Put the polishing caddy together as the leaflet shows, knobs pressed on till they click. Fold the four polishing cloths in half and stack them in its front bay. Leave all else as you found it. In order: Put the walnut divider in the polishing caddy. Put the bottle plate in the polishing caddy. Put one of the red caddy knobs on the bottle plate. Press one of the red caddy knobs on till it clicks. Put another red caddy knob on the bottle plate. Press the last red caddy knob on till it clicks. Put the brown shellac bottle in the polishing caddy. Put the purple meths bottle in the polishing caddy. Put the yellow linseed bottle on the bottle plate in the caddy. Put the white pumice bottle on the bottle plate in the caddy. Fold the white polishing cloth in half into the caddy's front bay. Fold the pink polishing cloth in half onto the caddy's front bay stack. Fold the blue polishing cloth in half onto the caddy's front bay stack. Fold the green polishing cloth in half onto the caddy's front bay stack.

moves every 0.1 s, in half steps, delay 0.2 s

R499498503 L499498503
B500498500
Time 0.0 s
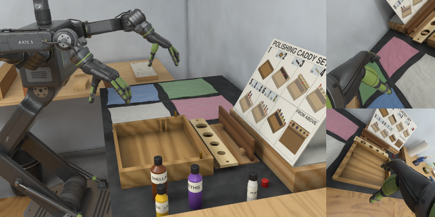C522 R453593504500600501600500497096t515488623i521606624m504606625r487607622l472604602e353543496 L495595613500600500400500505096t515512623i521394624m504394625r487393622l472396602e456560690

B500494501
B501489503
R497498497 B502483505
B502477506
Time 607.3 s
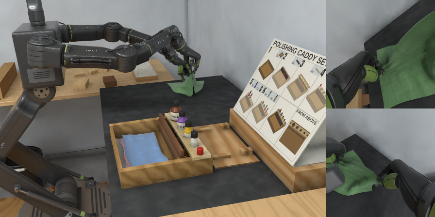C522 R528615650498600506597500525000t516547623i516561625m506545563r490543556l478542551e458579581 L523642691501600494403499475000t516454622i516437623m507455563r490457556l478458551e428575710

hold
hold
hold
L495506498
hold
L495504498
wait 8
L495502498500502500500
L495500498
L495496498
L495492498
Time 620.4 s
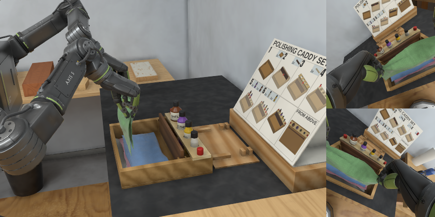C522 R469594476499600506597499524000t516547623i516561625m506545563r490543556l478542551e424575399 L457594524502600495403501476000t516454621i516438623m507455563r490457556l478458551e410534594

hold
hold
hold
hold
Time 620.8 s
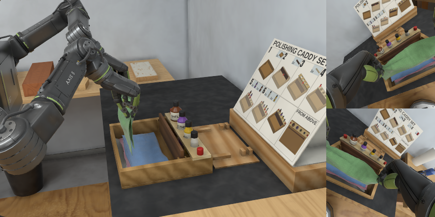C522 R469594476499600506597499524000t516547623i516561625m506545563r490543556l478542551e424575399 L457594524502600495403501476000t516454621i516438623m507455563r490457556l478458551e410534594

hold
R501498502 L501498502
R506498504499498498500 L506498504500498500500
R511498504 L511498506
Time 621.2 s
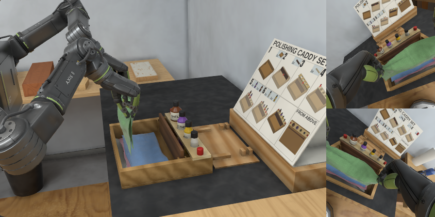C522 R470594476499600506597499524000t516547623i516561625m506545563r490543556l478542551e424575399 L457594524502600495403501476000t516454621i516438623m507455563r490457556l478458551e410534594

R512498503 L512498508
R515498504 L514498507
R518498506 L517498508
R519498505 L517498510
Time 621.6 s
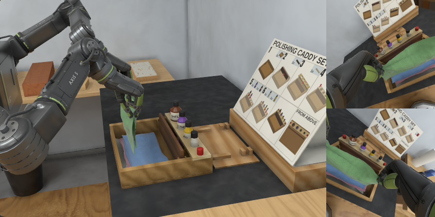C522 R473594476500600506597499525000t516547623i516561625m506545563r490543556l478542551e425575400 L461594525502600495403500476000t516454621i516438623m507455563r490457556l478458551e410535594

R519498505 L519498509
R520500507 L522500510
R522500506 L522500510
R524502505 L522500510
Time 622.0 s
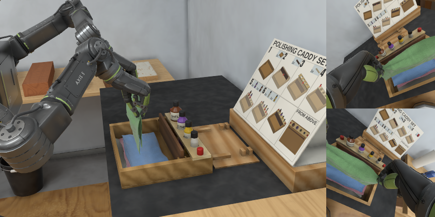C522 R478594477500600506597499525000t516547623i516561625m506545563r490543556l478542551e427576403 L465594526502600495403500476000t516454621i516438623m507455563r490457556l478458551e411536595

R525502507 L522502510
R523502508 L524502509
R522502506 L524502509
R524502505 L522502510
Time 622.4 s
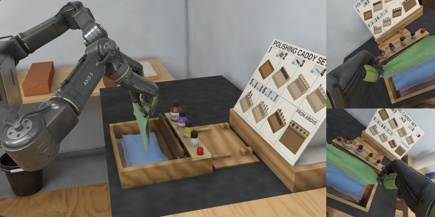C522 R483595478500600506597499525000t516547623i516561625m506545563r490543556l478542551e430577405 L471595528502600495403500476000t516454621i516438623m507455563r490457556l478458551e412538595

R524502505 L522504510
R522502506 L521504508
R520504507 L518502507
R518502506 L517502508
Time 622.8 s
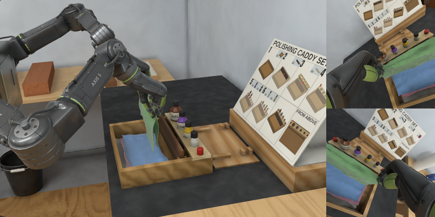C522 R489596479500600506597499525000t516547623i516561625m506545563r490543556l478542551e432577408 L476596530502600495403500476000t516454621i516438623m507455563r490457556l478458551e413540594

R515502504 L514502507
R512500503 L511502506
R510500502 L509502507
R503498503 L504500505
